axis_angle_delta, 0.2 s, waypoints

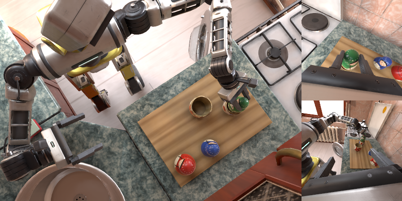R 342 -85 350, -1 93 -37, 93 14 33, 110. L 494 443 168, 69 27 -66, 37 -93 0, 44. Base. Camera 433 79 1065, -12 6 -99, 47 88 0

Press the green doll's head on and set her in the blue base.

right position: 0.0 0.0 0.0
left position: 0.0 0.0 -2.6; rotation: -0.04 -1.00 0.02 0.4; gripper: 3.4
